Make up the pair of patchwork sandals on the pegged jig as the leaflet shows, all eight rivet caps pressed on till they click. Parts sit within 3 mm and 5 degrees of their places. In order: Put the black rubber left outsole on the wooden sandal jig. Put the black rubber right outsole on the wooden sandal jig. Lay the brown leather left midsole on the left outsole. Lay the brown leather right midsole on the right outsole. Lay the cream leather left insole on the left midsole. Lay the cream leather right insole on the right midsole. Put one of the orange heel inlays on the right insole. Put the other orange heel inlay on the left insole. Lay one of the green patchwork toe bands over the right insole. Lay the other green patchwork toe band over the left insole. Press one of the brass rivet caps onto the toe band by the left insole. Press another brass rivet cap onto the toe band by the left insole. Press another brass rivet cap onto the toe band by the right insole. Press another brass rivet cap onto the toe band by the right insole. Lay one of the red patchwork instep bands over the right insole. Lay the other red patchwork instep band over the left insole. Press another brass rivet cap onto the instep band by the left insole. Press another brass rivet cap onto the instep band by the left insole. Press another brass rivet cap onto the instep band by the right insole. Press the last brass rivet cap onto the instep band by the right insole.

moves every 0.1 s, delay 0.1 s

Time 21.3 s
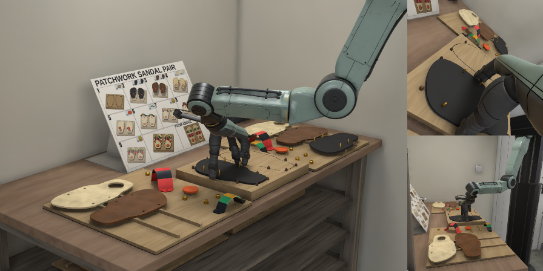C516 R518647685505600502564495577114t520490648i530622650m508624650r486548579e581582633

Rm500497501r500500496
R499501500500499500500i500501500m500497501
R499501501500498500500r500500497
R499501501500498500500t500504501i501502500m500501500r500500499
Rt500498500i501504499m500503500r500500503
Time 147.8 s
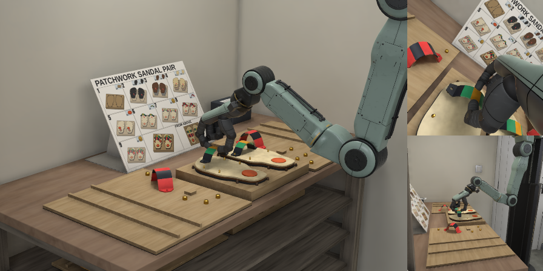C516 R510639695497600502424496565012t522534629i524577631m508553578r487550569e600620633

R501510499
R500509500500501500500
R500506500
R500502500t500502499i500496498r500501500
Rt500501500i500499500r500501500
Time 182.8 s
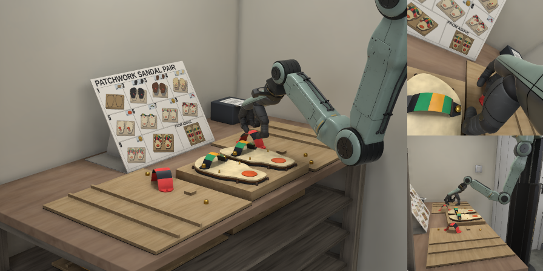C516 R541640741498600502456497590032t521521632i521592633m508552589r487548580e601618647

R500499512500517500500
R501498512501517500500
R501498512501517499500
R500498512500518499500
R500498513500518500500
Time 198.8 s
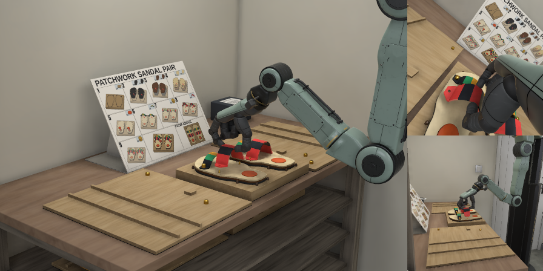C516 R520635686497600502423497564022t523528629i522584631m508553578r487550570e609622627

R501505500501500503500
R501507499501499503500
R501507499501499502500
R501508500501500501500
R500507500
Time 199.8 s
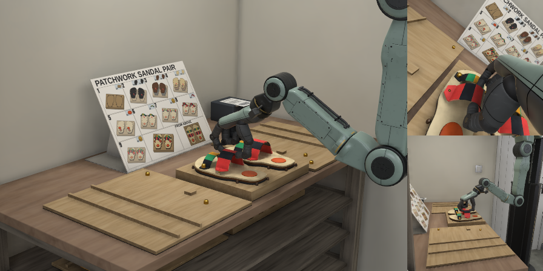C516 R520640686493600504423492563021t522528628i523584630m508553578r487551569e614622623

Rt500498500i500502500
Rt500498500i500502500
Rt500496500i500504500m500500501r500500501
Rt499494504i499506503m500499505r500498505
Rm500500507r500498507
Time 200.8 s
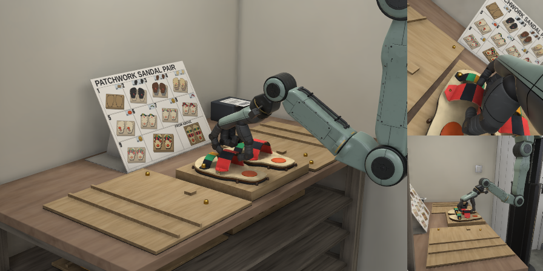C516 R520640686493600504423492563032t521521632i522591634m508552588r487549578e614622623

hold
R500493500t501504497i500497497
R499487497t502507497i501494497
R494487487502500498500t501510497i501491498
R490491475505500496500t501509498i502490499
R487499467506500495500t500506499i501495499
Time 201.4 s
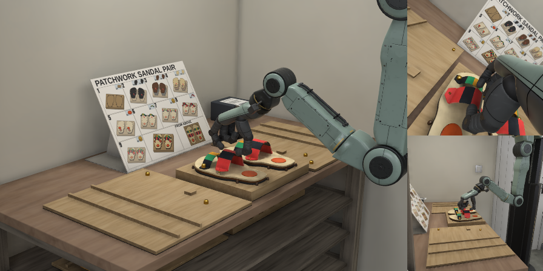C516 R519636683494600505423492563023t522527629i522586631m508553589r487548580e613622624

R486506463506500495500i500495500
R486510462506500494500t500499500
R485511462506500494500t500500501i500498500
R484511461507500494500t500502500
R484512458507500493500t500500499i500498499
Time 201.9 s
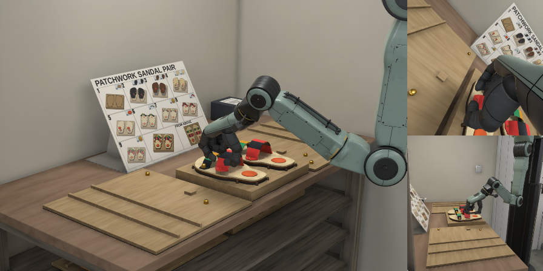C516 R512639664505598518422493563014t522532629i523578631m508553589r487548580e611622624

R484513458507500493500t500501500i500499500
R486517464506500495500
R489521472504500496500t500503499i500498499m500500498r500500498
R494519485t500502500i500501500m500499500r500500501
R499515496t500501500i500501500m500500501r500500501
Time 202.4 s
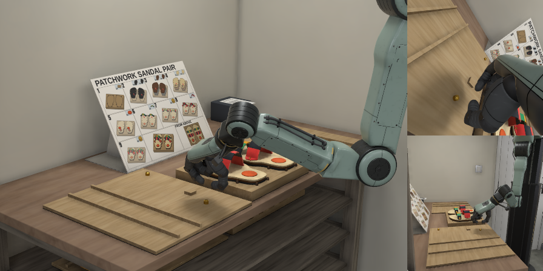C516 R504647644516594530422493562012t522534629i523577630m508553589r487548579e602621621

R500509500r500500501
hold
hold
hold
R501493500t500496500i499504500
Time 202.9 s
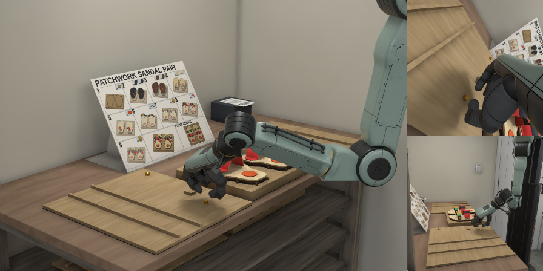C516 R503651643517594530422494562011t522535629i523578630m508553590r487548580e602621621

R502486503t500493500i499507500
R505482514497500502500t500490500i499510500
R510480526494500504500t499489503i498510503
R514480535492499505500
R515481539491499506500
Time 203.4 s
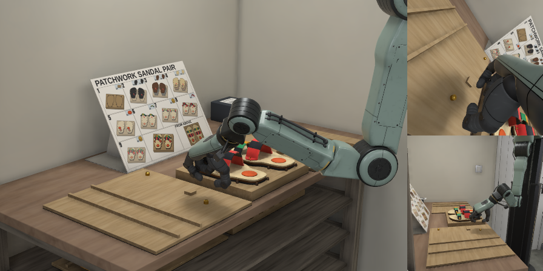C516 R506644649513596526422494562026t522525629i522588631m508553590r487548580e604621623

R515483539492500506500
R515484538492500505500i500501500
R514485536492500505500
R514485536493500506500
R514485536493500506500
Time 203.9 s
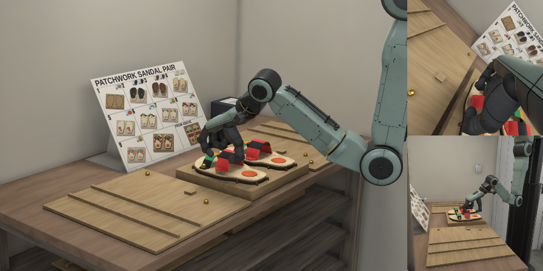C516 R514635669502600509422496562032t521521632i521592633m508553590r487548580e610622625

R513489535493500505500
R512495533493500505500
R508504521495500503500
R503511508
R501510501
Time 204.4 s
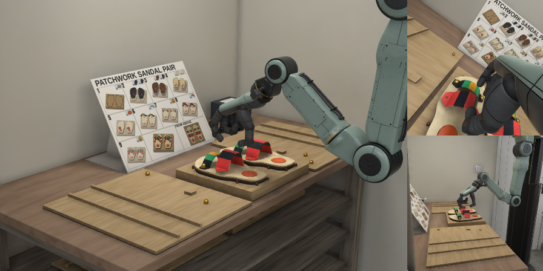C516 R521631686492600495422497562032t521521632i521592633m508553590r487548580e609622628

hold
hold
hold
R499506500
R499511500501500500500
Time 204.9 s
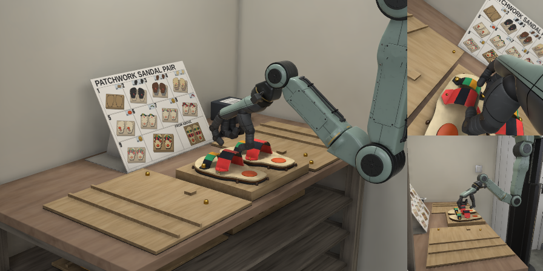C516 R521633686492600496422497562032t521521632i521592633m508553590r487548580e610622627

R500512500
R500510500
R500507500
hold
hold
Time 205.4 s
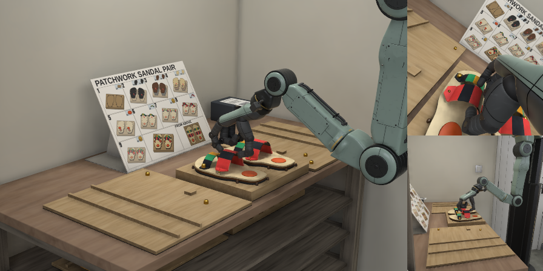C516 R521639686492600496422496562032t521521632i521592633m508553590r487548580e612622625

Rt501502497i501498497
Rt501505497i501495497
Ri501495498
Ri500496499
Ri500495500
Rt500501500i500495500
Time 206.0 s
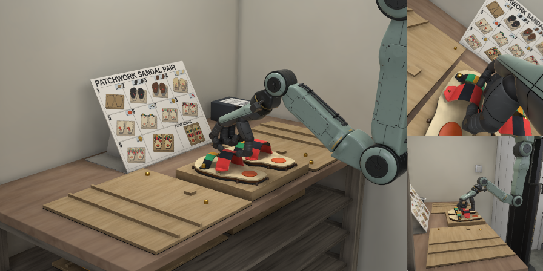C516 R521639686492600497422496562025t522526629i522587630m508553590r487548580e612622625

Rt500504500i500498500
Rt500502499m500500499r500500499
Rt500504499i500498499m500499496r500500497
Rr500500496
R500499500i501495498m500500496
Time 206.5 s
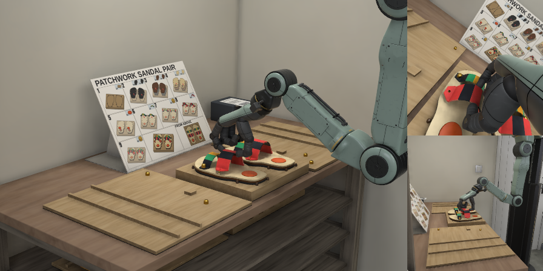C516 R521639686492600497422496562023t522527628i522585631m508553589r487548579e612622625

R500493500m500500496r500500497
R500487500t501503500m500500496r500500497
R499485499502501498500t501504499m500500496r500500497
R498486499504502496500i500496499m500500496r500500497
R498497499504502497500
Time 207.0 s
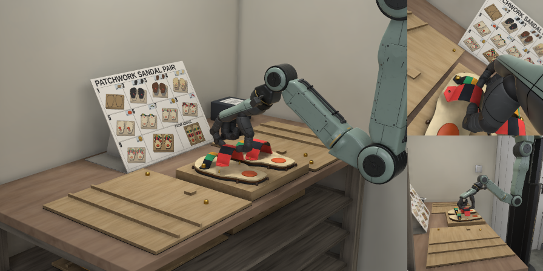C516 R521634686493600498422496563022t522527629i523584630m508552582r487549573e610622627

R499507499503501498500t500503499m500501497r500501497
R500507499
hold
Rr500502499
hold
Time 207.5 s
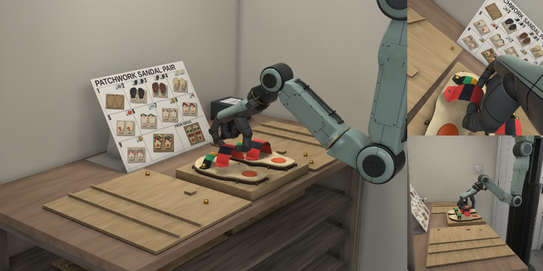C516 R520635686497600502423496564022t523528629i523584630m508553578r487549570e610622627

R500501500
R500502500500501501500
R500504500501501502500
R500505499501500503500
R500505499501500503500
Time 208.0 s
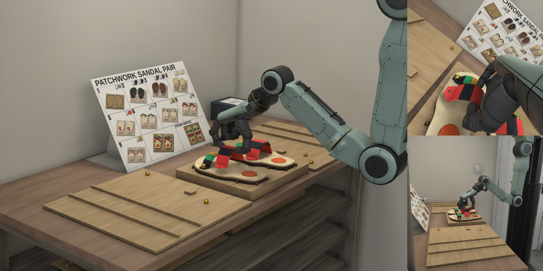C516 R520636686495600503424494564022t523528629i523584630m508553578r487551569e611622626

hold
hold
hold
R500502500501500501500
R501505500501499502500
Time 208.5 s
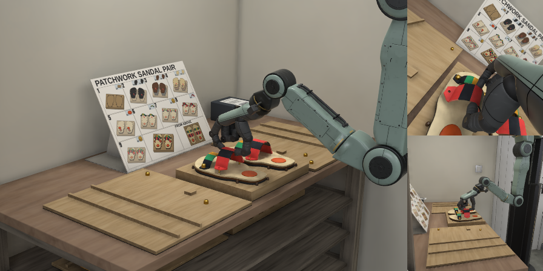C516 R520637686493600504424492564022t523528629i523584630m508553578r487551569e613622624

R501506500
R501506500
R500504500
Ri501497499
Rt500501500i500499500
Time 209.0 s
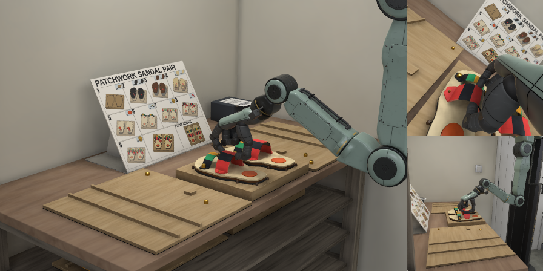C516 R520640686491600505423490564022t523528629i523584630m508553578r487551569e616622623

Rt500499500i500501500
hold
Rt500499500
Rt500498500i500501500
Rt500496500i500503500
Rt498493504i499507503m500499503r500499503
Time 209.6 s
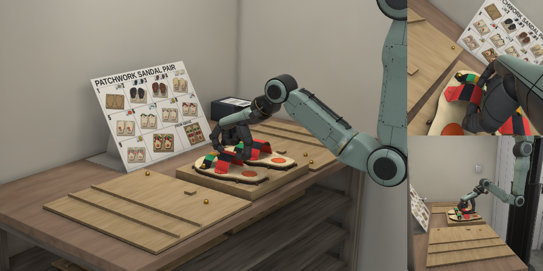C516 R520640686491600505423490564025t522526629i522586630m508553578r487551569e616622623

Rt499495503i499505503m500499507r500499506
Rm500500507r500499506
Rm500500507r500499506
Rm500500505r500498505
hold
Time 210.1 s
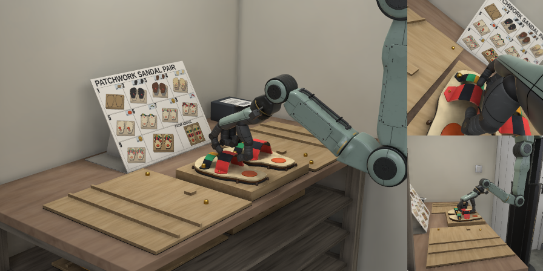C516 R520640686491600505423490564033t522520632i521592633m508552587r487549577e616622623

Rm500500502
Rr500500501
R500499500t500503497i500498497
R500493500t501506497i501495497
R499488498501500499500t501509498i501492498
R495487487502500498500t500510499i501490499
R490490475504500496500t500508500i501495500
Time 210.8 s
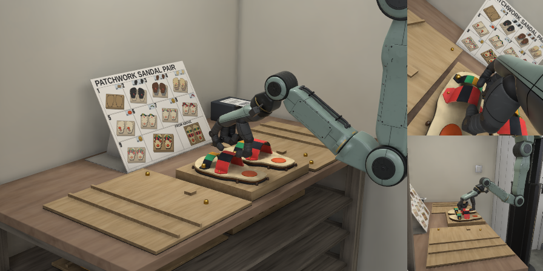C516 R520637685492600505423490564025t522526629i522587631m508552589r487548580e614622623

R487498467506500494500i501495500
R486506464506500494500t500499500i500496500
R486510462506500494500t500499500
R485511461506500494500t500501500i500498500
R484511461506500494500t501500500
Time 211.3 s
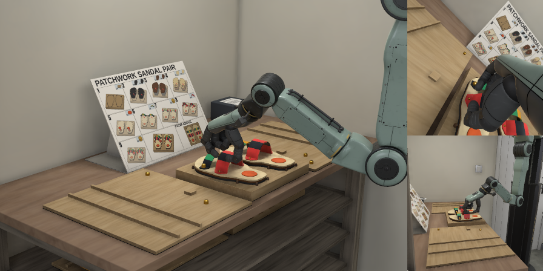C516 R513637668502599516423491563014t522532629i523578630m508552589r487548580e613622624

R484512459507500493500t500502499i500497499m500500499r500500499
R484513457507500493500t500501500i500499500m500500501r499500500
R486517463505500494500t500502499m500501500
R489521472504500495500t500501500i500501500m500500501r500500501
R494520485i500501500
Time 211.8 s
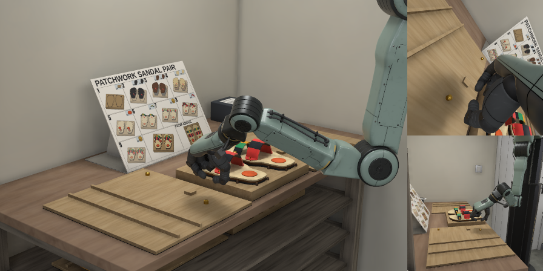C516 R505645647514595529422493563011t522534629i523577630m508552590r486548579e603621622

R499515496
R501508500499499500500
hold
hold
hold
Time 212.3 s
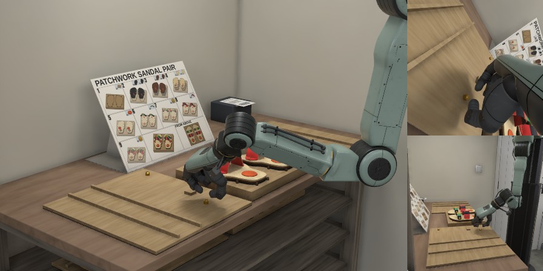C516 R504651643517594531422494562011t522535628i523577630m508552590r487548580e602621621

R499506500
R499511500499499500500
R500512500
R500511500500500500500
R500506500
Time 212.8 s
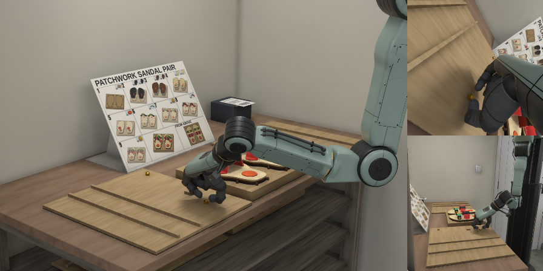C516 R503655643517594530421494561011t522535628i523577630m508552590r487548580e603621621

hold
hold
Rt500501500i500498500
Rt500505500i500495500
hold
Ri501495500
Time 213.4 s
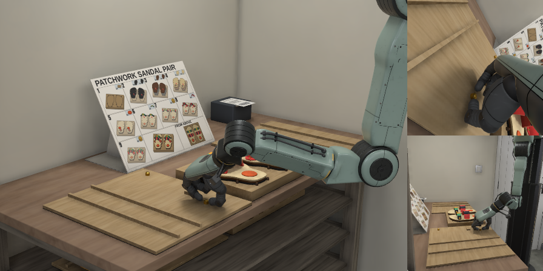C516 R503657643517594530421494562009t522536629i524576630m508552590r487548580e604621622

Ri501495500
Rt500501500i501495500
Rt500501500i500495500
Rt500503500i500498500
Rt500501499i500498499m500500499r500500499
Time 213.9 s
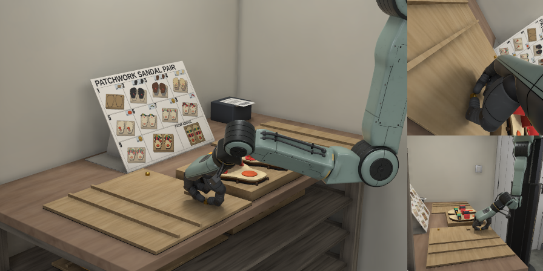C516 R503657643517594530421494562001t522540629i525568631m508552590r487548580e604621622

Rt501506497i501495497m500500497r500500497
Rt501510495i502490494m500499496r500500496
Rt501508496i502492495m500500496
Rt501508497i501493497m500500496r500500496
R500494501i501492497m500500496
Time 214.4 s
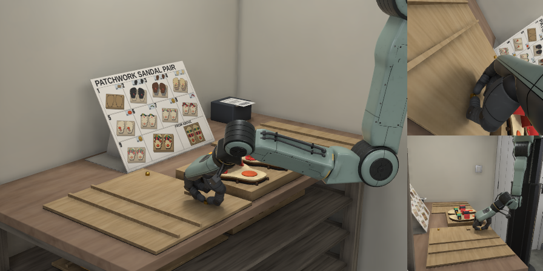C516 R503657643517594530421494562000t522541628i525567630m508552586r487548576e604621622

R500487502t501509496i501491496m500500496r500500497
R502481510t501510496i502490495m500500496r500501497
R505478520t501511495i502490494m500500497r500501497
R509480533t502512495i502489494m500501497r500501497
R511485542500501500500
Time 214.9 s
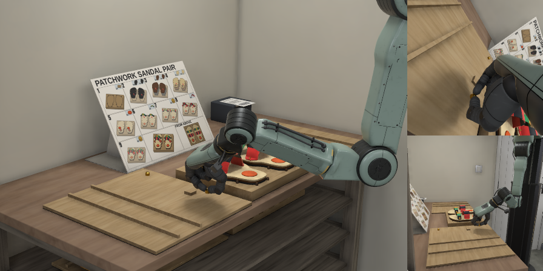C516 R504649647516594530421494561000t522541629i525567631m508552580r487549571e603621622

R512488546t502513494i502488494m500501498r500501498
R512488545501501500500m500501498r500501498
R510489540
R509492533501501500500r500501499
R506500522
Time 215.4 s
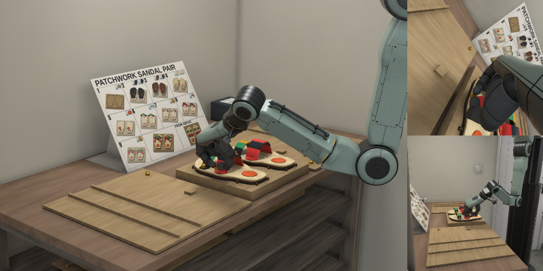C516 R511642671517594529422494562000t522542629i524567631m508554577r487550568e606621625

R503507510
R501506503
hold
hold
R499504499
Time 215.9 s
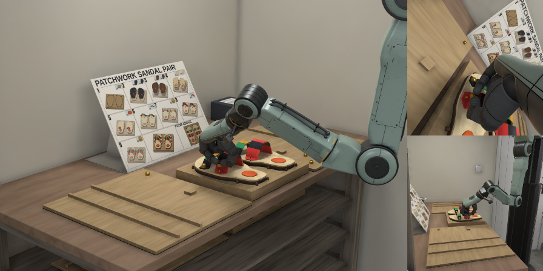C516 R513643677517594530423494563000t522542629i524567631m508554576r487551568e607621625

R499508499
R499509499
R499509500
R500509500
R500510500
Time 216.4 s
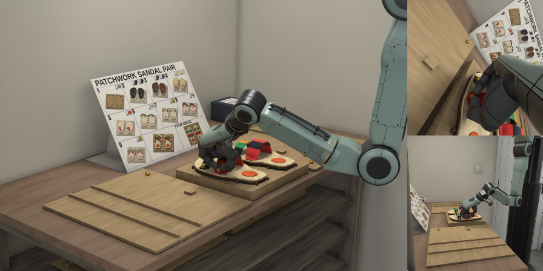C516 R513647677517594530423494563000t522542629i524567631m508554576r487551568e608622625

R500510500
R500509500
hold
hold
R500506500
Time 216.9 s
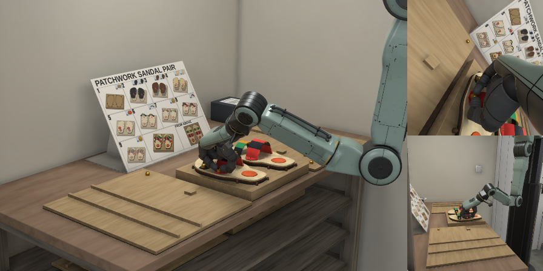C516 R513647677516594530423493563000t521541628i525567631m508554576r487551568e608622625

R500503500
R500500500
R500498500t502509496i502491495
Rt501503498i501497498
Rt500500499i500500499
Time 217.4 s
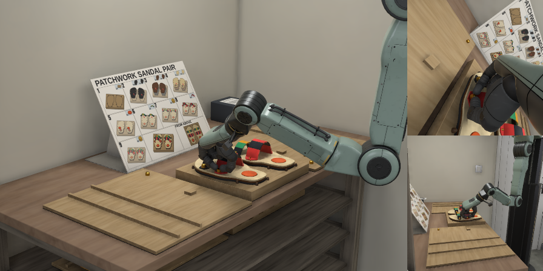C516 R513647677517594530423494563000t521541629i525566631m508554576r487551568e608622625

Rt500499500i500501500
Rt500499500
Rt500498500i500502500
Rt499496500i499504500
Rt500493500i499509500m500499504r500499503
Ri499508500m500499508r500499506
Rt501497500m500498509r500499506
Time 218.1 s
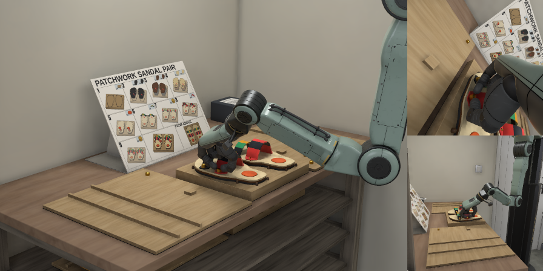C516 R513647677517594530423494563006t520537628i524571631m508554577r487551568e608622625

R500499500t501500500m500500507r500499507
R500492500t501501500i500501499m500500505r500499506
R496486501r500499505
R482487506497500502500i500501500m500500502
R468492511494500503500
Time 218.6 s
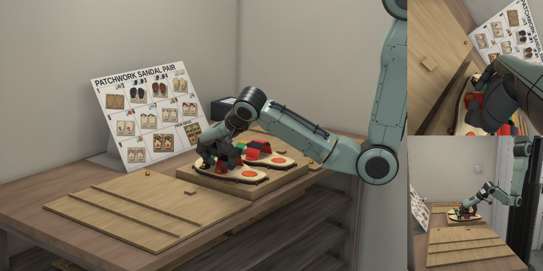C516 R512643677517594530423494563011t522535628i524577630m508552588r487549578e606621625

R457499515493500504500m500500501
R451503516492500506500
R449504517492500506500
R449504517492500507500
R450504517492499507500
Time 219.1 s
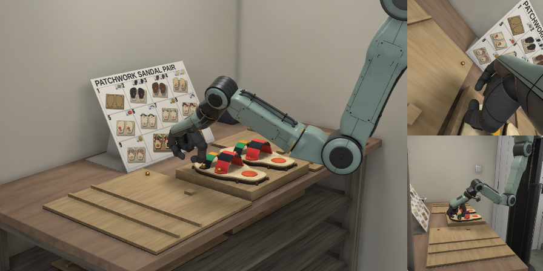C516 R488643685509598517423496564011t522535628i524578631m508552589r487549579e585617633

R451505516492499507500
R456509514493500506500
R464514512495500505500
R479516507497500504500
R493515502499500503500
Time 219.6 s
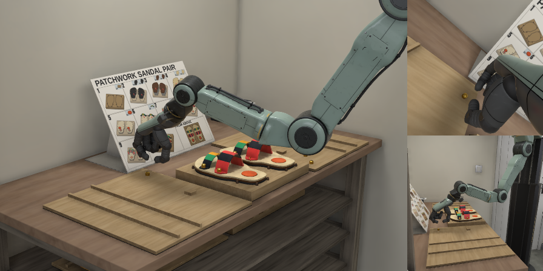C516 R463648693500600503423498564011t522535628i524578631m508552589r487549579e567608643

R500510500
hold
hold
hold
R500506499
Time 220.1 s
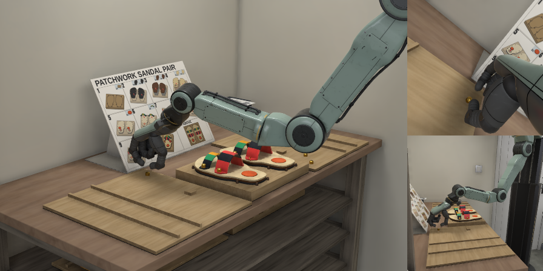C516 R461652694498600502423497564011t522535628i524578631m508552589r487549579e567608644

R501511499
R501513499
R500511500
R499506500
R500502500
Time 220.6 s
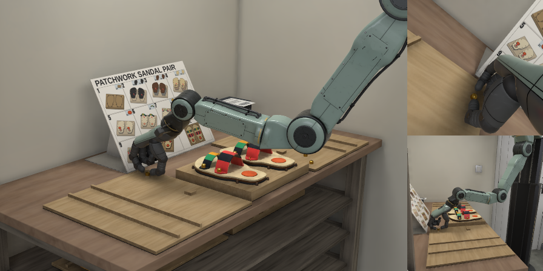C516 R461657694497600502423497564011t522535628i524578631m508552589r487549579e568608643

hold
Rt500501500i500498500
Rt500505500i500495500
hold
Ri500495500
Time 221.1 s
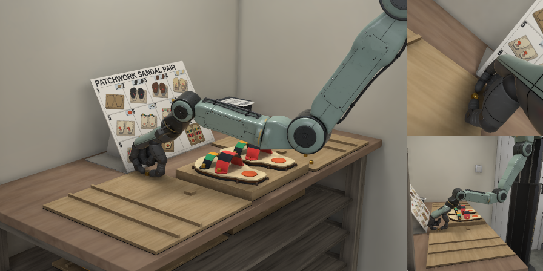C516 R461657694497600502423497564007t522537628i524575631m508552589r487549579e568608643

Ri500495500
Ri500495500
Rt500501500i501495500
Rt500503500i501495499
Rt500501500i500498499
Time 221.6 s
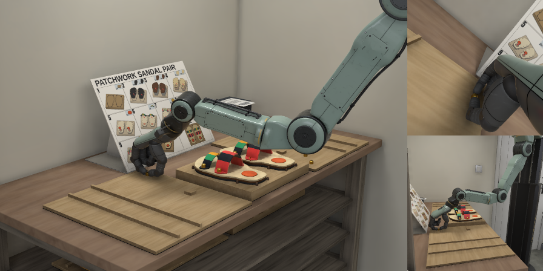C516 R461657694497600502423497564001t522540629i524568631m508552589r487549579e568608643

Rt501505497i501495496m500500497r500500498
Rt502510495i502491494m500499496r500500496
Rt502511494i502490494
R500499500t501511495i502489494m500500496r500500497
R500493500t501509496i502490495m500500496r500500497
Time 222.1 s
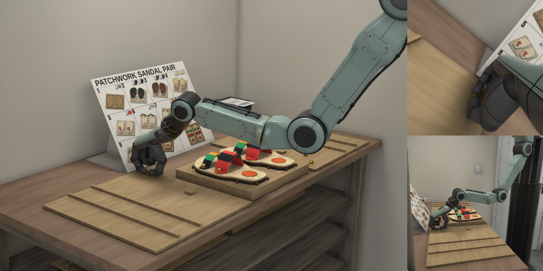C516 R461657694497600502423497564000t523541628i525567630m508551586r487549576e568608643

R501484500t500505498i501494497m500500496r500500497
R505474500t500504499i501495498m500500496r500500497
R511467500m500500496r500501497
R524469501t501505498i501494497m500500496r500501497
R537475502t501507497i501493496m500501497r500501497
